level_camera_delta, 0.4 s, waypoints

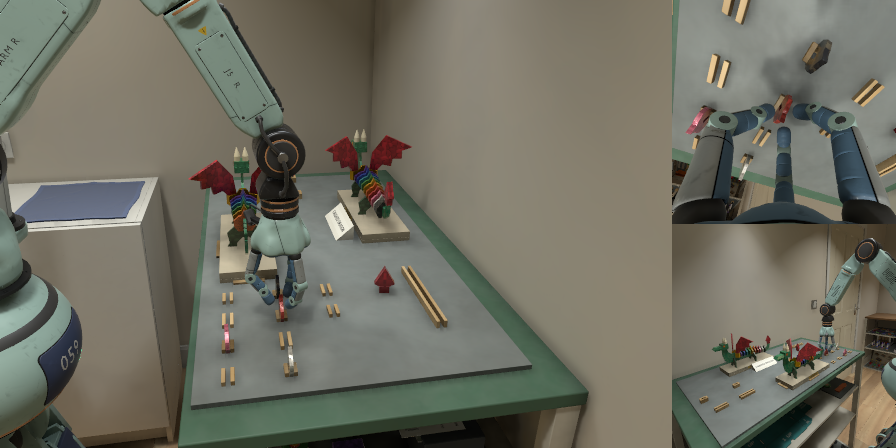R -86 462 778, 0 100 0, 98 0 19, 25, tips 0 -21 147, 18 10 147, -18 10 146. Base. Camera 514, 0 39 92, 100 -1 0

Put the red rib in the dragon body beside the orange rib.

R500510500501500499499t500500500i500500500m500500501 B500500500
